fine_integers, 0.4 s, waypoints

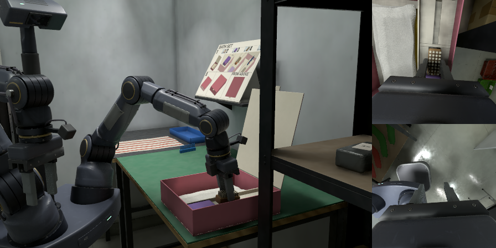R 256 -321 995, 0 0 -100, 0 -100 0, 51. L 600 38 881, 14 12 -98, 66 -76 0, 31. Base. Camera 755 -854 1262, -29 94 -18, 96 29 -3
25624,-32101,99453,-31406,10,40,5059,59973,3842,88069,-28741,-10738,-2741,3104,0,0,0

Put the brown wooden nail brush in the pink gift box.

25634,-32114,99446,-31418,9,33,5059,59955,3908,87840,-28739,-10738,-2744,2453,10,-18,-3
